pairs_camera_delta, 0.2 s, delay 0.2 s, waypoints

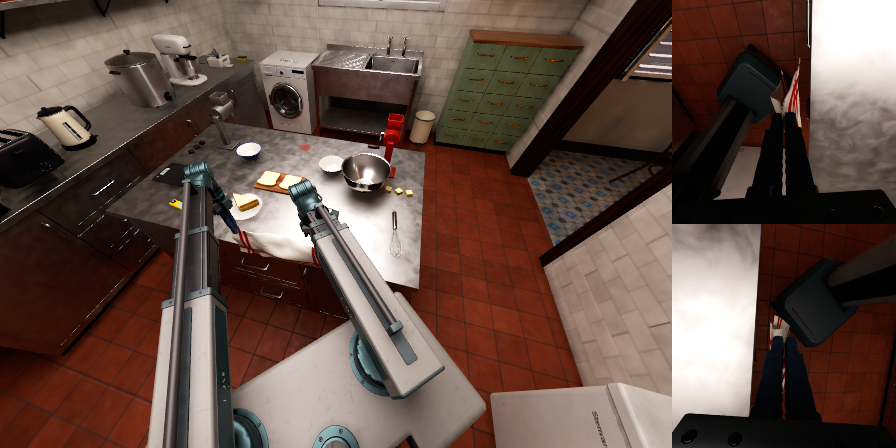R -49 94 798, 21 78 59, -26 63 -73, 3. L -384 22 857, 21 77 60, 27 -64 72, 3. Camera 846, 0 -63 -78

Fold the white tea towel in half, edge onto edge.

R: position x=+0 y=-1 z=+1 rotation rx=+0.5 ry=+0.0 rz=+0.0 grip=-3 | L: position x=+0 y=+0 z=+0 rotation rx=+0.1 ry=+0.1 rz=+0.0 grip=-3
